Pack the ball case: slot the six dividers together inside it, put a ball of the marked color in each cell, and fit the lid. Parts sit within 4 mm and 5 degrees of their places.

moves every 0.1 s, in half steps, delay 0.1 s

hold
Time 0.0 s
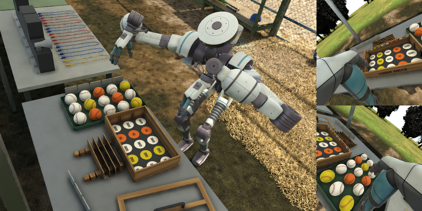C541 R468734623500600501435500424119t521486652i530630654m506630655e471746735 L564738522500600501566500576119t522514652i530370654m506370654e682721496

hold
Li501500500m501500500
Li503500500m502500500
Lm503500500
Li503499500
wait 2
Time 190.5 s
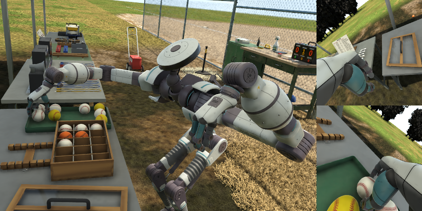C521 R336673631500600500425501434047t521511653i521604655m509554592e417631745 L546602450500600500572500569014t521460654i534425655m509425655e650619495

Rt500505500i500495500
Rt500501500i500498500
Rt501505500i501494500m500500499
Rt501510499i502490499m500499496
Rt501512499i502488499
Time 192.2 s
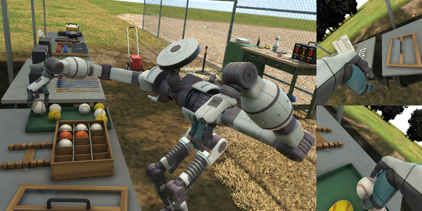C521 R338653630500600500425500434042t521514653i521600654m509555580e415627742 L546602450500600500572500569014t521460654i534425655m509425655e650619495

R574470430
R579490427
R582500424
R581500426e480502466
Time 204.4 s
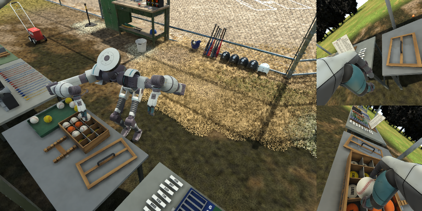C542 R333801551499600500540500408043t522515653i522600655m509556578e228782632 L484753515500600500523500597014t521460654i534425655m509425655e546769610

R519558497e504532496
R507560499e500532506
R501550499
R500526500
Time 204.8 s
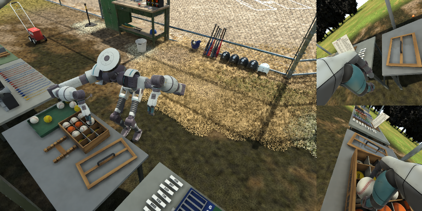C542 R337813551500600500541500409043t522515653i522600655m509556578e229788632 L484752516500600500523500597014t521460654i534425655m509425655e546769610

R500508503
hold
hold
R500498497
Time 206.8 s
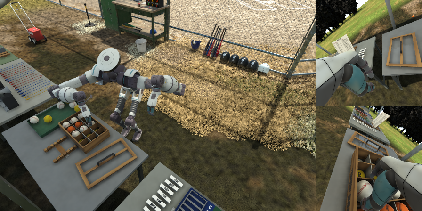C542 R336810550500600500541500409049t522510653i521606654m509554593e229786631 L484752516500600500523500597014t521460654i534425655m509425655e546769610

R456454508500508500500
R429472514500512500500
R409492519501516499500
R399500520501518499500e465492589
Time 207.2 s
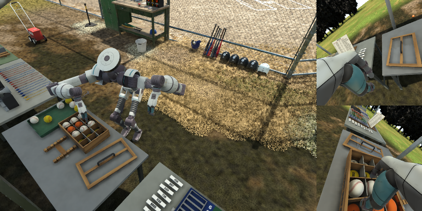C542 R325802552500600500535500406049t522510653i521606654m509554593e223782643 L484752516500600500523500597014t521460654i534425655m509425655e546769610

R397500518500518500500e468488592
R397498518500518500500e472490594
R399500520500518500500e476492592
R397500518501518501500
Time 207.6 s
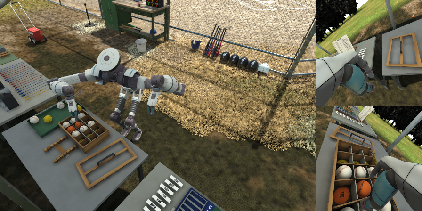C542 R303802556501600500522500402049t522510653i521606654m509554593e217780663 L484752516500600500523500597014t521460654i534425655m509425655e546769610

R396502520501518501500
R396500520499518501500
R399500520499518501500
R399498520501518501500
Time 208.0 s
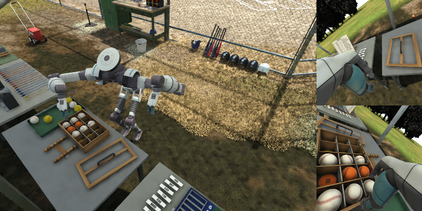C542 R280802560500600500508500400049t522510653i521606654m509554593e215779681 L484752516500600500523500597014t521460654i534425655m509425655e546769610

R397500518501518501500
R397500518500520500500e500482565
R397500521500518500500 L500500500
R397498521499518501500
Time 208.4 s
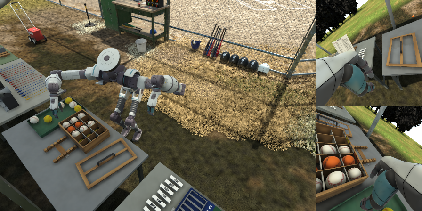C542 R258802564501600500494500400049t522510653i521606654m509554593e215776695 L484752516500600500523500597014t521460654i534425655m509425655e546769610

R397500518500518503500
R400502518501518501500
R403502519500518500500
R417506516499516501500
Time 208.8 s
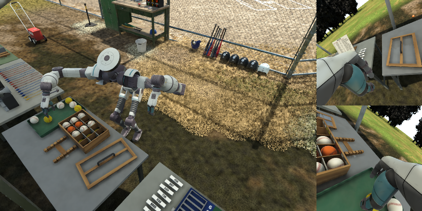C542 R236803568501600500481501402049t522510653i521606654m509554593e215774705 L484752516500600500523500597014t521460654i534425655m509425655e546769610

R437514512500514503500
R460528507
R476536503
R490528501
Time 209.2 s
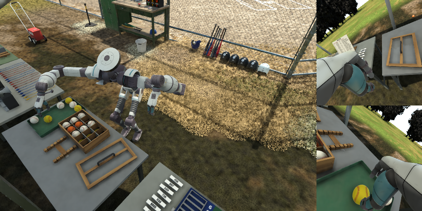C542 R223807571500600500473500404049t522510653i521606654m509554593e216774709 L484752516500600500523500597014t521460654i534425655m509425655e546769610

hold
hold
hold
hold
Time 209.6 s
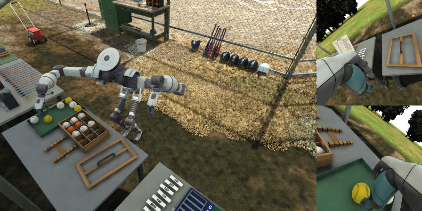C542 R223809571500600500473500404049t522510653i521606654m509554593e216774709 L484752516500600500523500597014t521460654i534425655m509425655e546769610

R499520501
R499538501
R499548501
R500546500
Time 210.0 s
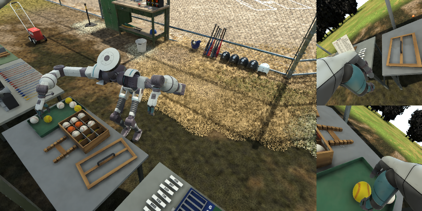C542 R223814571500600500473500404049t522510653i521606654m509554593e216775710 L484752516500600500523500597014t521460654i534425655m509425655e546769610

R500542500
R501534501
R500518500
R500506500
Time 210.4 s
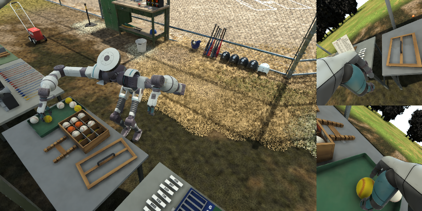C542 R223823571500600500473500404049t522510653i521606654m509554593e217775711 L484752516500600500523500597014t521460654i534425655m509425655e546769610

hold
Rt499502500i500498500
Rt499505500i500495500
Ri500495500
Rt500505500i500495500
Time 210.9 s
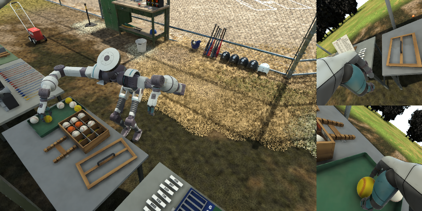C542 R223823571500600500473500404045t521513653i521603654m509554593e217775711 L484752516500600500523500597014t521460654i534425655m509425655e546769610

Rt500501500i500498500
Rt501505500i501494500m500500498
Rt501510500i501489500m500499496
Rt500512499i501488499
Rt500513499i501488499m500500496
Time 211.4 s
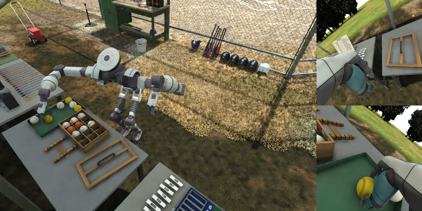C542 R223823571500600500473500404042t522514654i521601655m509554589e217775711 L484752516500600500523500597014t521460654i534425655m509425655e546769610

Ri501488499m500500496
Rm500500496
Rm500500496
hold
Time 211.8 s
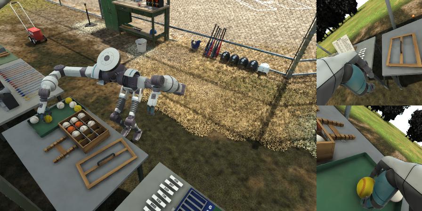C542 R223823571500600500473500404042t521515653i521601655m509554585e217775711 L484752516500600500523500597014t521460654i534425655m509425655e546769610

R500496500m500500496
R500472500
R500444500m500501497
R506416497e496486487
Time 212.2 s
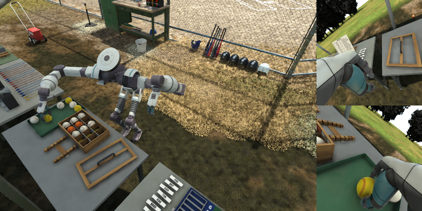C542 R222817571500600500473500404042t521515653i521601655m509554581e216775711 L484752516500600500523500597014t521460654i534425655m509425655e546769610

R514402492
R535412476500496500500m500501499
R558438463501490499500
R576468449501484499500
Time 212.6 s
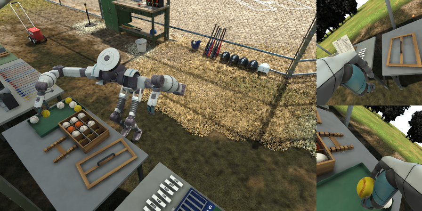C542 R230799566500600500477500403043t521515653i521601655m509556579e215774702 L484752516500600500523500597014t521460654i534425655m509425655e546769610

R586488443500480500500
R592498440500480500500
R592498443500482500500e499508422
R592498443500482500500
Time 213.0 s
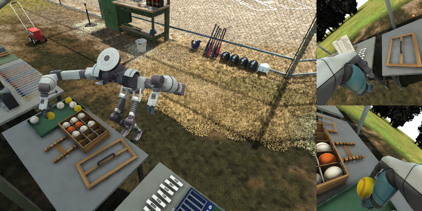C542 R249798554500600500491500400043t521515653i521601655m509556579e214777684 L484752516500600500523500597014t521460654i534425655m509425655e546769610

R590498441500482500500
R592502440499482499500
R590502441499482499500
R592500443499482499500e518506413
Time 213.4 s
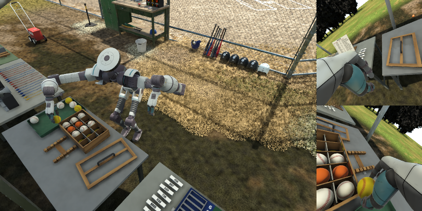C542 R269798542500600500504500400043t521515653i521601655m509556579e217780665 L484752516500600500523500597014t521460654i534425655m509425655e546769610

R592498443500482500500e521502413
R592498443500482500500e525502412
R590498441499484499500
R590500441499484499500
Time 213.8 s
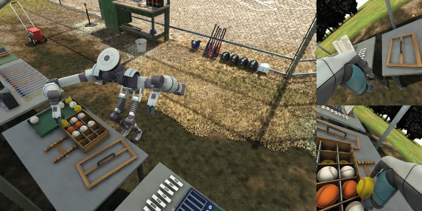C542 R289798529500600500518500402043t521515653i521601655m509556579e222780645 L484752516500600500523500597014t521460654i534425655m509425655e546769610

R590500441499482501500
R592500443499482501500
R592498443499482499500
R587500444499480499500
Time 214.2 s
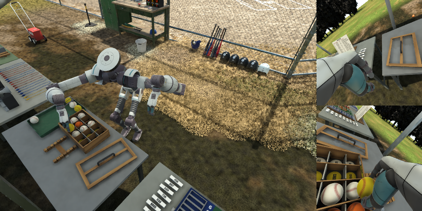C542 R309798517500600501531500405043t521515653i521601655m509556579e232781626 L484752516500600500523500597014t521460654i534425655m509425655e546769610

R581506447497480500500
R565520459499486501500
R548536469500492500500
R528550483
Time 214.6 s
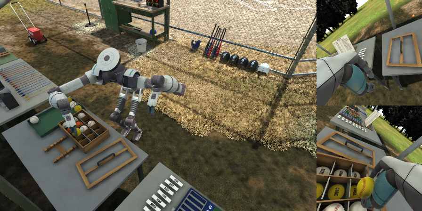C542 R324802507500600501541501409043t521515653i521601655m509556579e241783613 L484752516500600500523500597014t521460654i534425655m509425655e546769610

R513558491e503524500
R506556497
R501548501
R500526503
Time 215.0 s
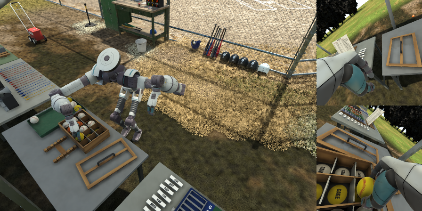C542 R326814506500600500541500409043t521515653i521601655m509556579e241789614 L484752516500600500523500597014t521460654i534425655m509425655e546769610

R500508500
hold
R500500500
Li500499500
Lt500505501i500492502m499504497
Lt499522503i498474504m498517482
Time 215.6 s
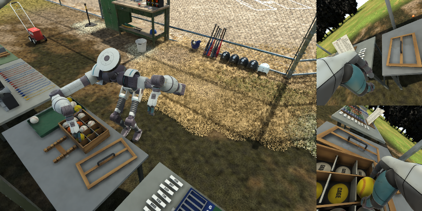C542 R326815506500600500541500409043t521515653i521601655m509556579e241789614 L484752516500600500523500597016t521460654i534423655m509425654e546769610

Lt500540501i494460501m498522460
Lt501545498i490458497m500514450
Lt501534495i492470494m501503460
Li493485496m501499478
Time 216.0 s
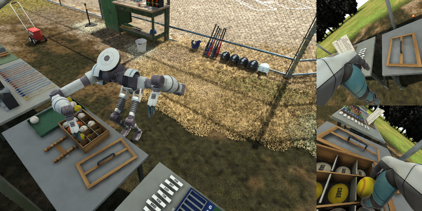C542 R326815506500600500541500409043t521515653i521601655m509556579e241789614 L484752516500600500523500597076t522507654i525376655m508446602e546769610

Lt500507498
hold
hold
R499498499 L465508516500508500500t500494501i500501500
